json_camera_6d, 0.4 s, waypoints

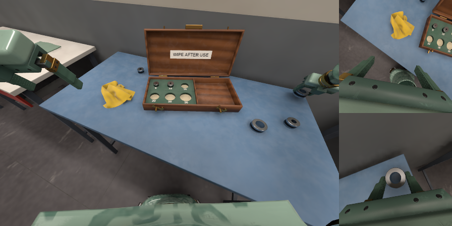R 691 -112 582, 28 17 95, 85 41 -32, 53. L -292 -72 282, -1 30 95, 100 -3 2, 110. Base. Camera 443, 0 -60 -80
{"right": {"position": [0.691, -0.112, 0.582], "rotation": [0.442, -0.897, 0.026, 0.853, 0.411, -0.323], "gripper": 0.053}, "left": {"position": [-0.292, -0.072, 0.282], "rotation": [-0.035, -0.954, 0.298, 0.999, -0.031, 0.018], "gripper": 0.110}, "base": [0.000, 0.000, 0.000]}

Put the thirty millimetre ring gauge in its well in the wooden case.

{"right": {"position": [0.641, -0.149, 0.519], "rotation": [0.441, -0.897, 0.021, 0.852, 0.412, -0.322], "gripper": 0.043}, "left": {"position": [-0.292, -0.071, 0.280], "rotation": [-0.035, -0.954, 0.298, 0.999, -0.031, 0.018], "gripper": 0.110}, "base": [0.000, 0.000, 0.000]}
